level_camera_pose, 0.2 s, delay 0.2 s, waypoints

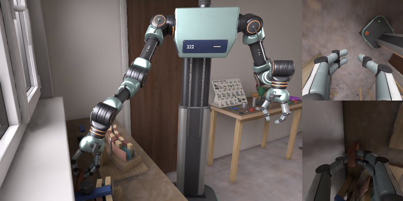R -259 427 605, -38 90 -22, 78 44 45, 14, tips 0 -16 145, 12 15 147, -12 15 146. L 566 303 825, 0 100 0, -61 -1 80, 23, tips 0 21 145, 12 -19 146, -12 -19 146. Base. Camera 1320, 0 25 97, 100 1 0
R435607401462590478578544545014t500500500i500500500m500500500 L641576456500600500439499580023t500500500i500500500m500500500 B500500500

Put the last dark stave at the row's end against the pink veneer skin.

R435607401462590478578544545001t500516493i500488495m500488495 L642576456500600500439500579024t500501500
